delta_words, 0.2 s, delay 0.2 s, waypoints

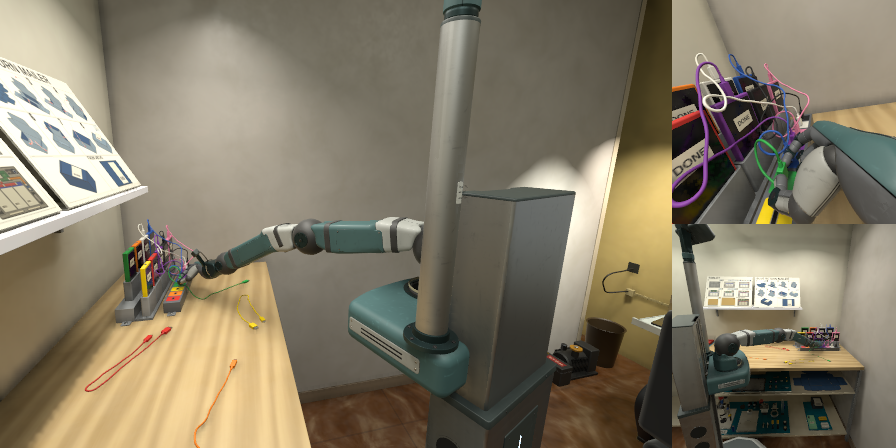R -551 452 1106, -82 54 -17, -21 -2 98, 4, tips 16 32 107, 20 58 108, 7 45 63. Base. Camera 501, 1 20 98, 100 -3 0

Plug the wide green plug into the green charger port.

R left 4 down 7 near 3 tipright 1 close 4t503518489i501484490m500500500 B500500500
